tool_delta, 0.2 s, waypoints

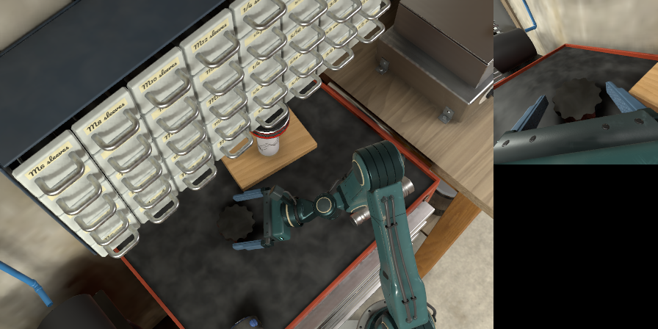R -112 1254 443, -93 38 0, 0 0 100, 110. Camera 1277, -7 90 42, 100 7 0

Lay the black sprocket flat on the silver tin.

R498500505500500500460
